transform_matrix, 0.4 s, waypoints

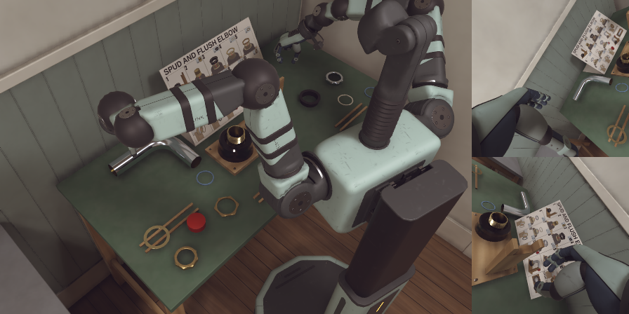R 576 -145 1049, -2 0 -100, 68 73 -1, 28, tips 13 19 105, 20 59 106, 5 60 105, -8 34 56. L 327 481 1270, 0 0 -100, -100 0 0, 81, tips 13 10 103, 18 -89 104, 3 -89 105, -11 -90 102. Base. Camera -351 591 2013, 54 -31 -79, -50 -86 0
right matrix: -0.734 0.679 -0.018 0.576 0.679 0.734 -0.001 -0.145 0.013 -0.013 -1.000 1.049; gripper: 0.028; thumb: 0.013 0.019 0.105; index: 0.020 0.059 0.106; middle: 0.005 0.060 0.105; ring: -0.008 0.034 0.056
left matrix: -0.001 -1.000 -0.001 0.327 -1.000 0.001 -0.003 0.481 0.003 0.001 -1.000 1.270; gripper: 0.081; thumb: 0.013 0.010 0.103; index: 0.018 -0.089 0.104; middle: 0.003 -0.089 0.105; ring: -0.011 -0.090 0.102
base: 0.000 0.000 0.000

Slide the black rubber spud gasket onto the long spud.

right matrix: -0.793 0.609 -0.013 0.594 0.609 0.793 0.002 -0.218 0.012 -0.007 -1.000 0.921; gripper: 0.029; thumb: 0.012 0.018 0.105; index: 0.020 0.060 0.106; ring: -0.008 0.034 0.055
left matrix: -0.001 -1.000 -0.002 0.327 -1.000 0.001 -0.004 0.481 0.004 0.002 -1.000 1.270
